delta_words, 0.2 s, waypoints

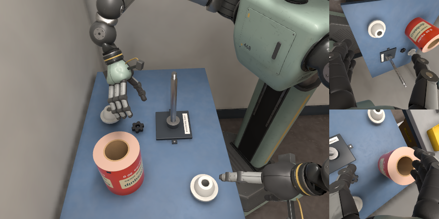R -108 523 499, 33 83 -45, -38 -32 -87, 113, tips 0 -67 145, 23 63 146, 0 64 146, -23 63 146. L 202 538 240, -38 86 34, -91 -41 3, 117, tips 0 67 147, 23 -68 148, 0 -68 148, -23 -68 148. Base. Camera 818, -1 74 67, 100 1 0

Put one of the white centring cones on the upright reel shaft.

R left 32 down 27 away 8 tipnear 4 cw 9 tipright 8 close 8t500504500i500495500m500495500r500495500 L left 13 down 33 away 14 tipaway 8 ccw 13 tipright 1 close 1t500498500i500501500m500501500r500501500 B500500500
